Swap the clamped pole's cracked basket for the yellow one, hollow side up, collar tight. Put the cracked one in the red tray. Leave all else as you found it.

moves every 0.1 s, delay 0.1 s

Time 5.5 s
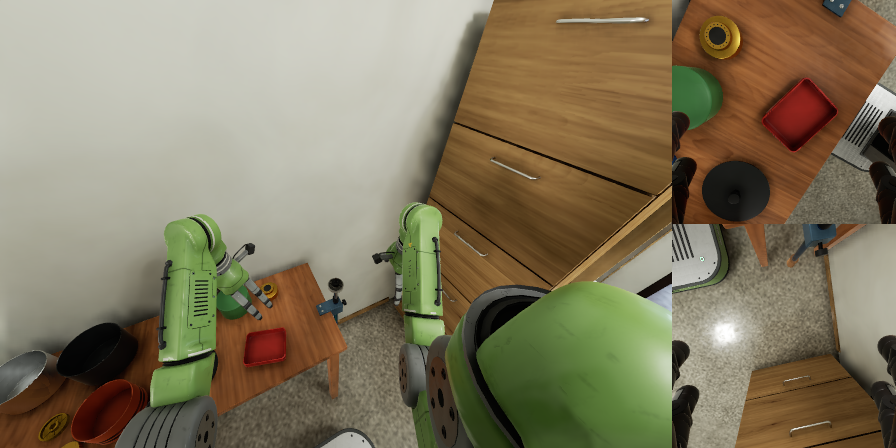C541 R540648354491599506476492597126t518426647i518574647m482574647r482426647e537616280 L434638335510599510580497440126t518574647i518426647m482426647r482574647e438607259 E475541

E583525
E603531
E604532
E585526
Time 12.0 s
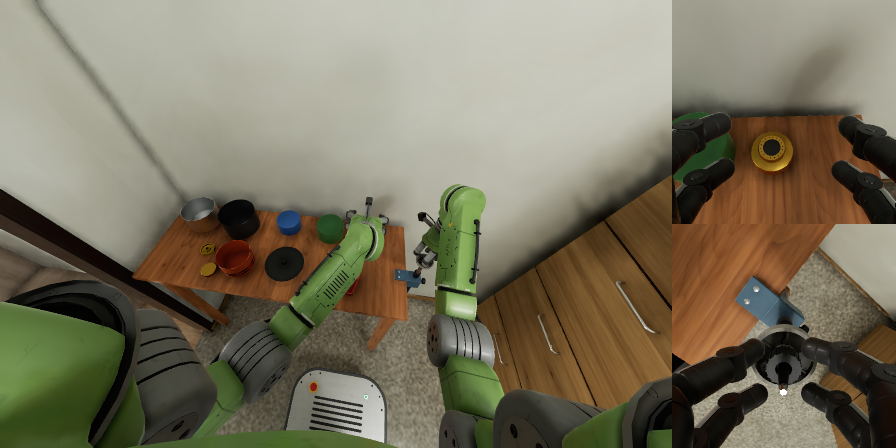C552 R571661343500600499585501552025t518479647i518521646m482521646r482479646e554622272 L522647371517561577598500479074t518545647i518455646m482455646r482545646e460615266 E509552

hold
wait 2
Rt500505500i500495500m500495500r500505500
hold
Rt500505500i500495500m500495500r500505500
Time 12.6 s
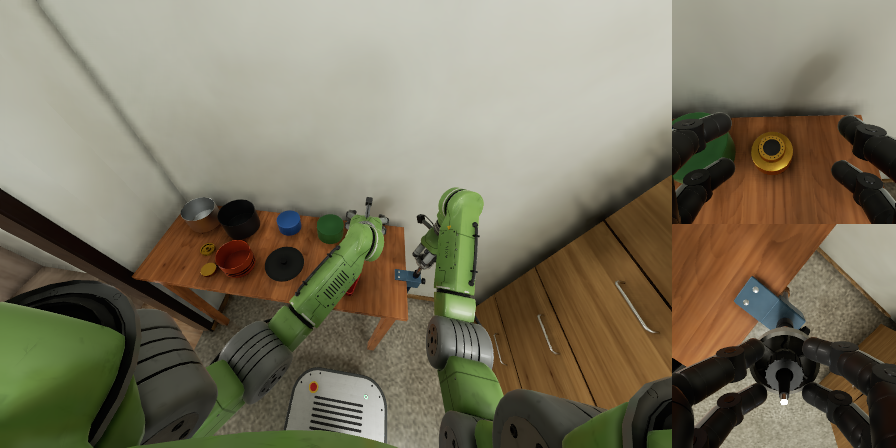C552 R570662343500600500585500552024t518480647i518520647m482520647r482480647e554623271 L522647371517561577598500479074t518545647i518455646m482455646r482545646e460615266 E509552

Rt500505500i500495500m500495500r500505500
Rt500505500i500495500m500495500r500505500
Rt500505500i500495500m500495500r500505500
Rt500505500i500495500m500495500r500505500
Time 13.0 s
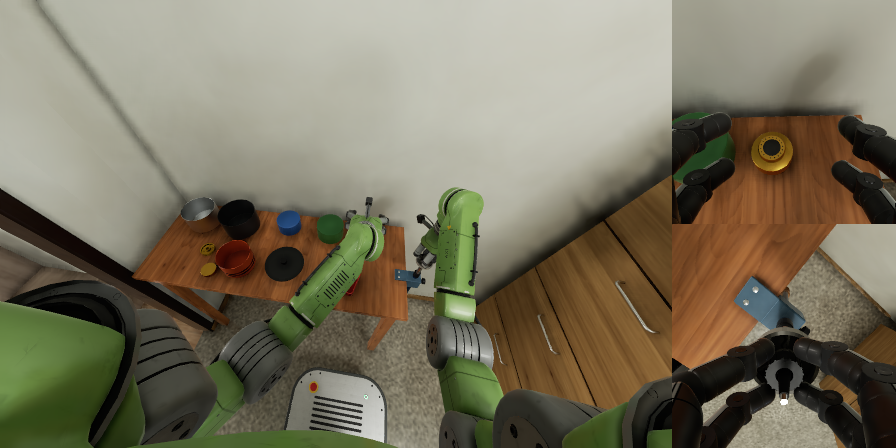C552 R570662343500600500585500552011t518487647i518514647m482514647r482486647e554623271 L522647371517561577598500479074t518545647i518455646m482455646r482545646e460615266 E509552

Rt500505500i500495500m500495500r500505500
Rt500505500i500495500m500495500r500505500
Rt500501500i500495500m500495500r500505500
Rt500505498i500494497m500494497r500506497
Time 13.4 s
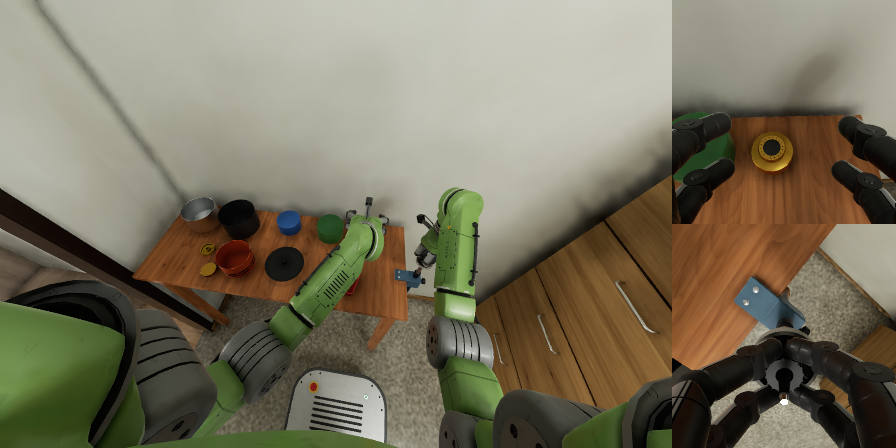C552 R570662343500600500585500553000t519493647i518508647m482509647r482492647e554623271 L522647371517561577598500479074t518545647i518455646m482455646r482545646e460615266 E509552

Rt500512493i500484491m500483491r500516491
Rt500515492i500480489m500480489r500519489
Rt500515493i500480490m500480490r500519490
R499499499501488500500m500480490
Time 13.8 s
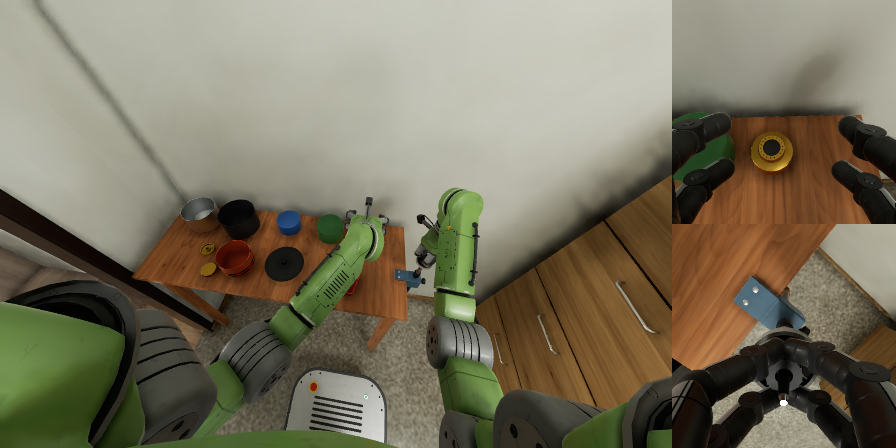C552 R570662343500600500585501552000t519495646i518506646m482506646r482495645e553623271 L522647371517562577598500479074t518545647i518455646m482455646r482545646e460615266 E509552

R499499499501466500500i500480490 Le501505501
R499499499500451500500
R499499499500447500500t499514492i500478488m500480489r500520489
R499499499500447500500t499516491i500476486m500477487r500523487
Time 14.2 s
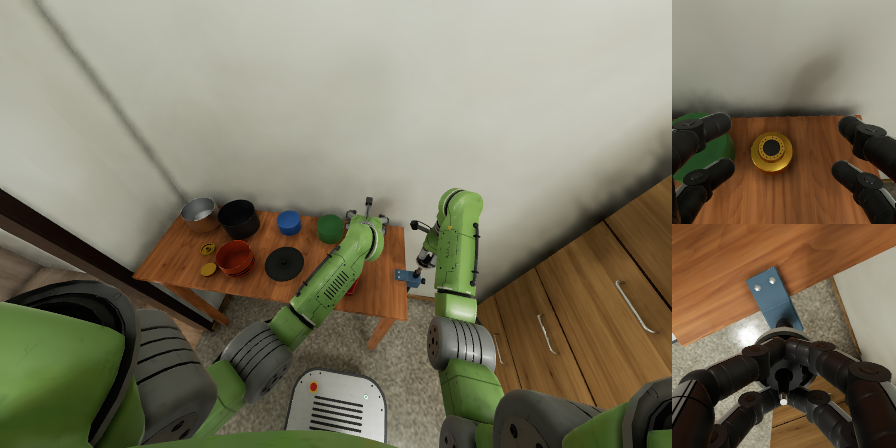C552 R571662343500600500546500589000t519496646i518507646m482505646r482495645e553621271 L522647371517561577598500479074t518545647i518455646m482455646r482545646e460616266 E509552

R499499499500446500500t499518490i500473484m500475485r500525485
R499499499500446500500t499519489i500472483m500473484r500527484
R499499499500447500500
R499499499500447500500m500474484e499488498 Le500501501
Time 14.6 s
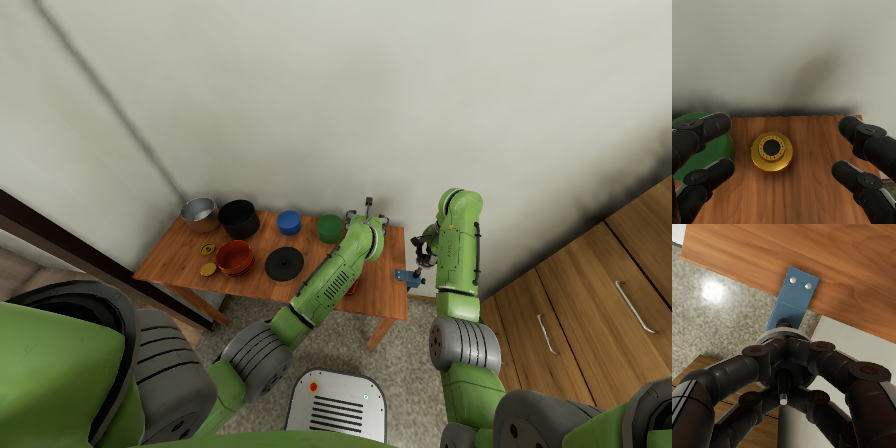C552 R571662343500600500467500594000t519496646i518506646m482505646r482495645e553618270 L522647371517561577598500479074t518545647i518455646m482455646r482545646e460616266 E509552

R499499499501446500500
R499499499501446500500
R499499499500446500500
R499499499500446500500
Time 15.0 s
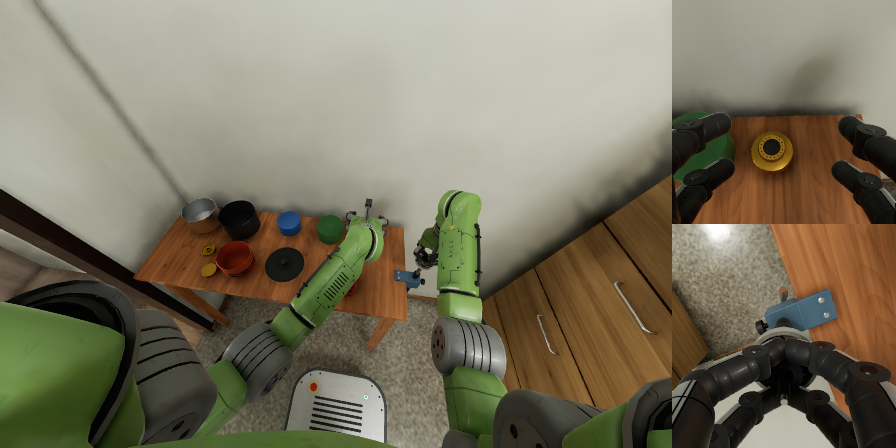C552 R571663343500600500409500541000t519496646i518506646m482505646r482495645e553614269 L522648371517561577598500479074t518545647i518455646m482455646r482545646e460617266 E509552

R499499499500447500500
R499499499500447500500
R499499499500446500500
R499499499500446500500e500498500
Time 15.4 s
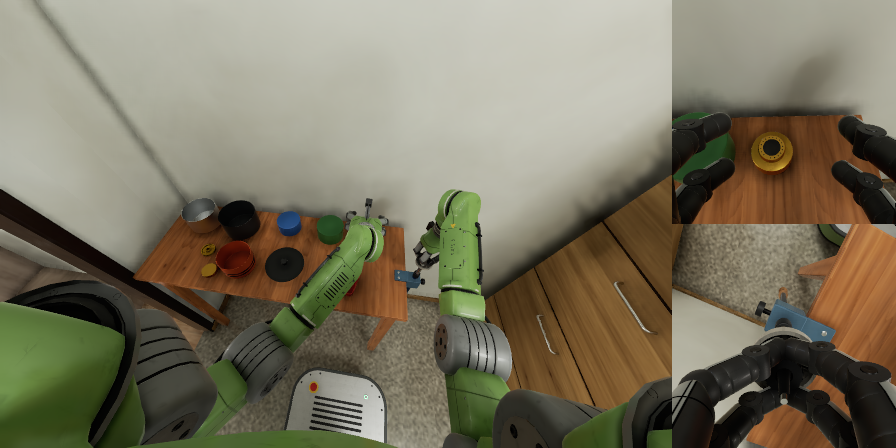C552 R570663343500600500408500462000t519496646i518506646m482505646r482495645e553611269 L522648371517561577598500479074t518545647i518455646m482455646r482545646e460617266 E509552

R499499499501447500500
R499499499501447500500e500500500
R500499499500446500500e500500501
R500499499500446500500e500501502
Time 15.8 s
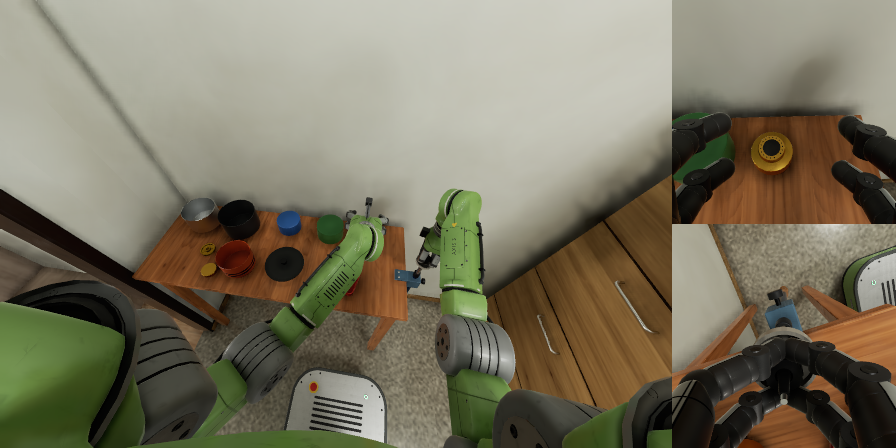C552 R570662343500600500464500407000t519496646i518506646m482505646r482495645e553609268 L522647371517561577598500479074t518545647i518455646m482455646r482545646e460617266 E509552

R499499499500446500500
R499499499500446500500e500501500 Le500499501
R500499499501446500500
R500499499501446500500
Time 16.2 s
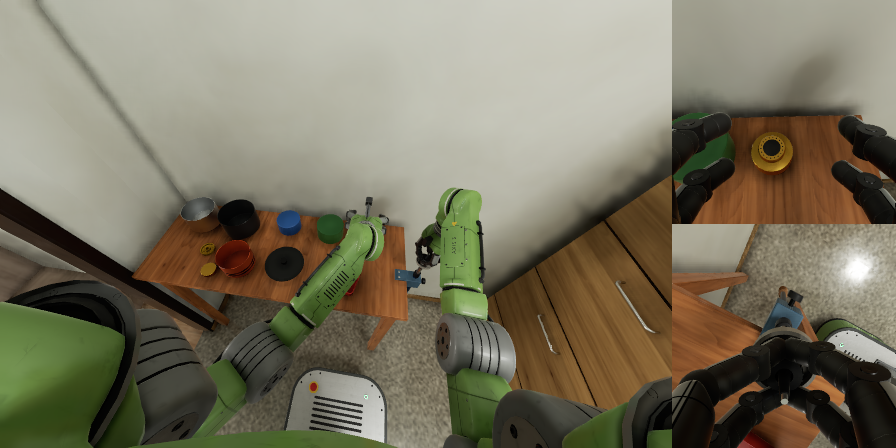C552 R570662343500600500544500410000t519496646i518506646m482505646r482495645e553608268 L522646371517561577598500479074t518545647i518455646m482455646r482545646e460616266 E509552

R499499499500447500500
R499499499500447500500
R500499499500446501500
R500499499500458501500
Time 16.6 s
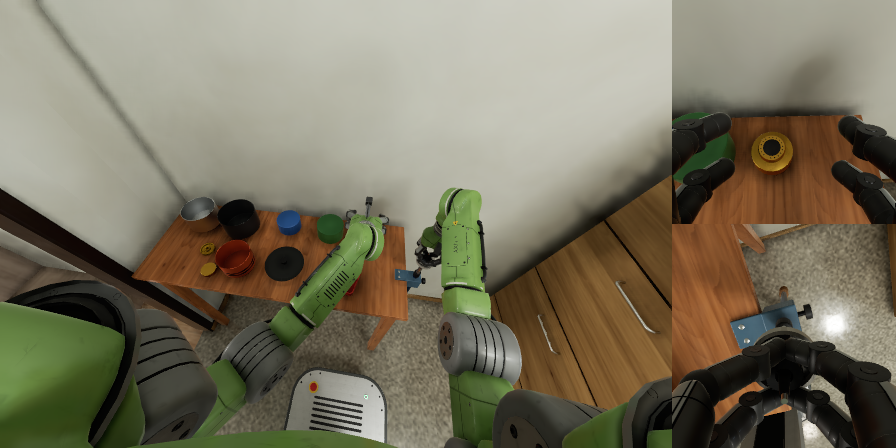C552 R570662343500600500595500470000t519496646i518506646m482505646r482495645e553605268 L522646371517561577598500479074t518545647i518455646m482455646r482545646e460616266 E509552

R499499499500480500500
Rt500516491i500476486m500477487r500523487
Rt500513493i500480489m500481490r500518490
Ri500480490
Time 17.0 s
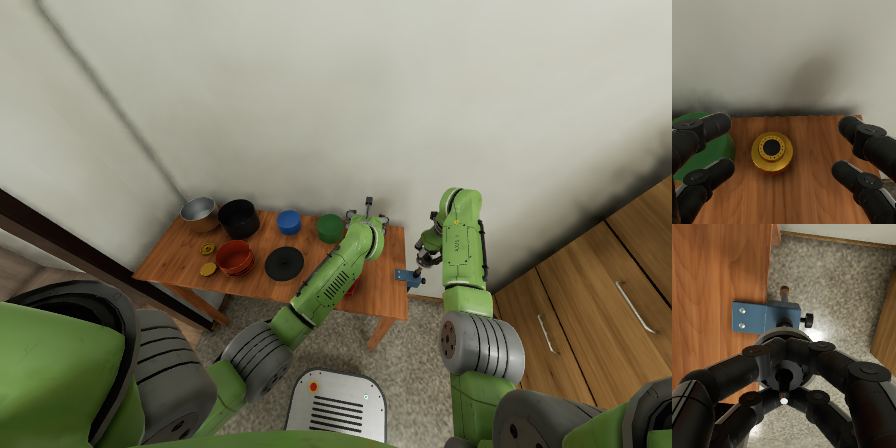C552 R570661343500600500600500498000t519496646i518506646m482505646r482495645e553603268 L522646371517561577598500479074t518545647i518455646m482455646r482545646e460616266 E509552

Rt499511494i500483491m500484491r500516492
R499499499500501500500t499502498i500493496m500494496r500506497
R499499499500502500500t499492500i500505500m500506500r500494500e500505501 Le500499501
Rt499489501i500509501m500510501r500490501e500507501 Le500498501
R499499499500514500500i500509501
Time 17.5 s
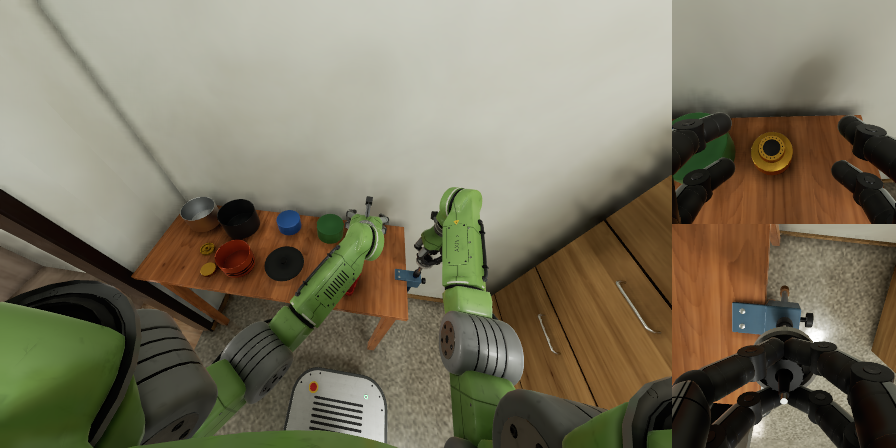C552 R570661343500600500600500496000t519492646i518508645m482508645r482492645e553604268 L522646371517562577598500479074t518545647i518455646m482455646r482545646e460616266 E509552

R500499499500535500500i500507501m500507501r500493501
R500499499500550499500i500503500m500503500r500497500
R500499499500554499500i500501500m500501500r500499500
R499499499500555500500
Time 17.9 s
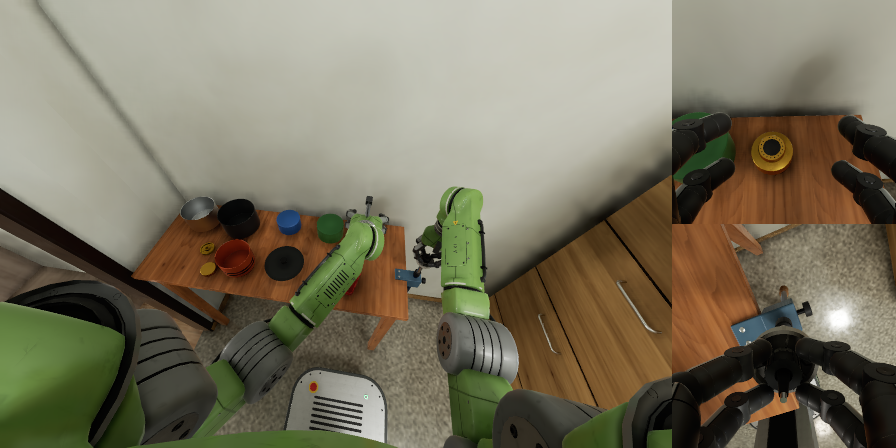C552 R571661343500600500582500443016t518485647i518516647m482516647r482484646e553607268 L522646371517561577598500479074t518545647i518455646m482455646r482545646e460615266 E509552

R499499499500555500500
R499499499500555500500
R499500499500555500500
R500500499500555500500
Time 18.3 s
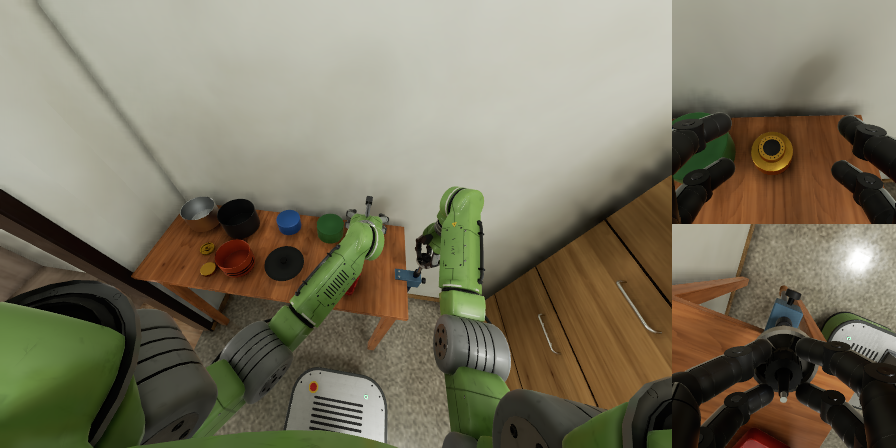C552 R570661343499600500513500401016t518484647i518516647m482516647r482484646e553612269 L522646371517561577598500479074t518545647i518455646m482455646r482545646e460615266 E509552

R500499499499555500500
R500499499499555499500
R499500500500555499500
R499499500500554500500
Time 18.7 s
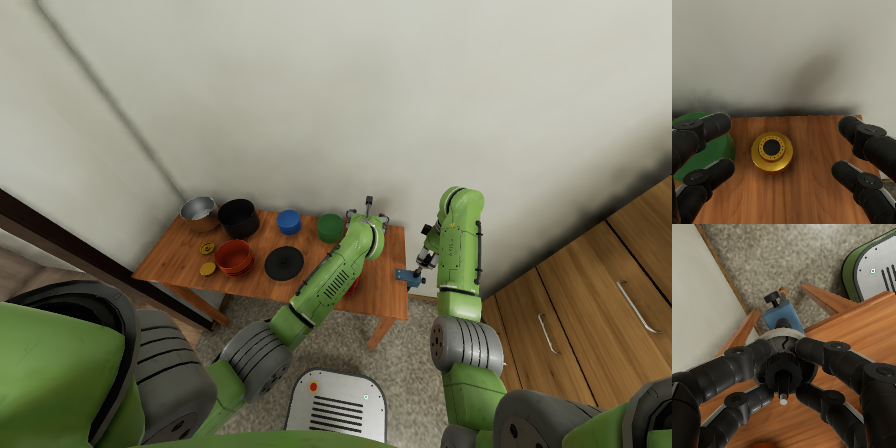C552 R571661343500600500435500424016t518484647i518516647m482516647r482484646e553616270 L522646371517561577598500479074t518545647i518455646m482455646r482545646e460615266 E509552

R499499499500554500500
R500499499500555500500
R499500499500555500500e501504502
R499499499500555500500
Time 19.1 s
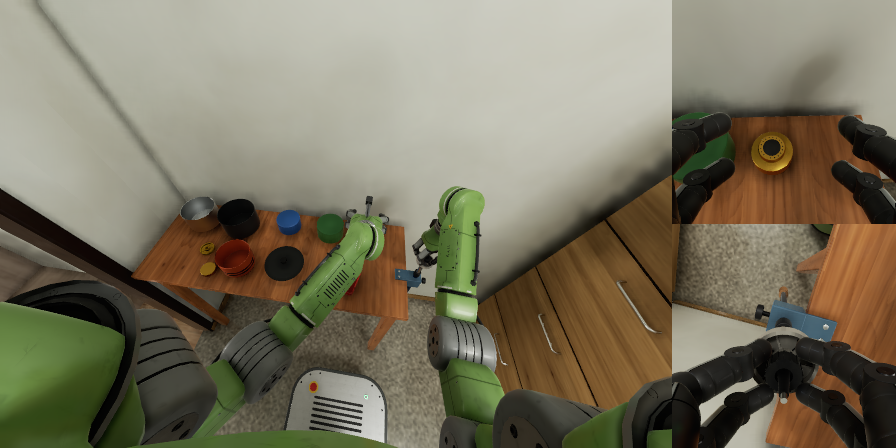C552 R571661343500600500400500497016t518484647i518516647m482516647r482484646e553621271 L522646371517561577598500479074t518545647i518455646m482455646r482545646e460615266 E509552

R499499499499555500500e500501503
R500499499499555500500e500498501 Le501503501
R500500499500555500500e500497500
R499500499500555500500
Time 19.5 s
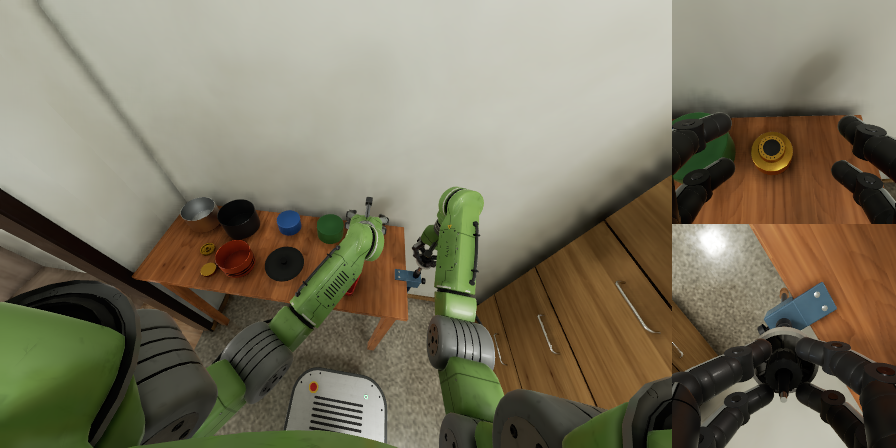C552 R571661343500600500431500572016t518484647i518516647m482516647r482484646e553621271 L522646371517561577598500479074t518545647i518455646m482455646r482545646e460616266 E509552

R499499499500555500500e501502501
R500499499500554500500t500506500i500495500m500495500r500504500e500498500 Le500500501
R500499499500554500500
R499499499500555499500t500506500i500495500m500495500r500504500
